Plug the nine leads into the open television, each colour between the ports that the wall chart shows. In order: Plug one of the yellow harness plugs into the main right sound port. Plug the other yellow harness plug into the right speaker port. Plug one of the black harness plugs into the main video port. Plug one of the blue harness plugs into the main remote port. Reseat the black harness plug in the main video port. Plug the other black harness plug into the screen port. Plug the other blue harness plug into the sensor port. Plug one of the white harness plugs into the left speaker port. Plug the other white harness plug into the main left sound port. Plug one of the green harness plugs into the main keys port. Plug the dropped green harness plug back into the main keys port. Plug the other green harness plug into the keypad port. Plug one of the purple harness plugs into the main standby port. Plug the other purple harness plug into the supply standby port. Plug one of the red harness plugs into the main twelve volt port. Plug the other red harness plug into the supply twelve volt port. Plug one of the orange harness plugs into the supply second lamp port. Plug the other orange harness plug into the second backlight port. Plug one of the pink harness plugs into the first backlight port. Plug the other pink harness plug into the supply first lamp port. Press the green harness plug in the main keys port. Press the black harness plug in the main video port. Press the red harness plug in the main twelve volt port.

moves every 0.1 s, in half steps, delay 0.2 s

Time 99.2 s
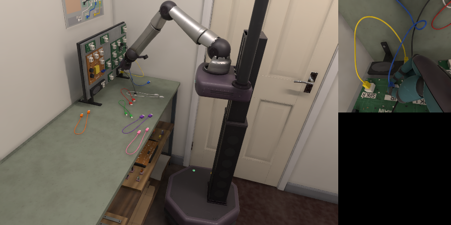C533 R433666666460503592487599491001t514535625i517556626m506545562r490543556l478542551e505566601

hold
R488496502
hold
R487496500
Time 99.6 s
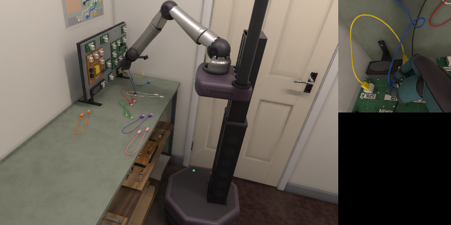C533 R432666666459504591484598489001t514535625i517556626m506545562r490543556l478542551e505566602

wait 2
R496496499
R503498497
hold
R503498497
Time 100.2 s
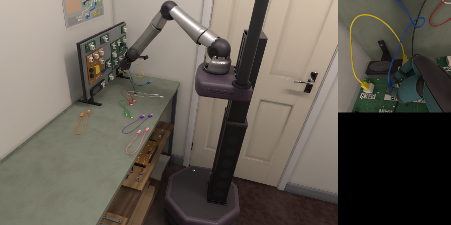C533 R432666666459504591484598489001t514535625i517556626m506545562r490543556l478542551e505566602

R499498498t503523491i503480490m500499503r500499502l500499501
Rt502506497i500497497m500497505r500498507l501498506
R498498499t502495499i499509499m500499508r500498506l501498505
Rt501492499i495510499m500501507
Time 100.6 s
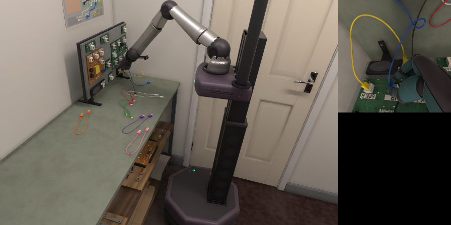C533 R432666666459504591484598489001t514535625i519556626m506545564r490542557l478541551e506566603

R501498498t501492500i497510500m500500506r500500502l500500502
R503498497t500495500i498505500m500499504r500500502
R506496492t500499500i500501500m500499503l500500502
R512496484i500499500r500500502
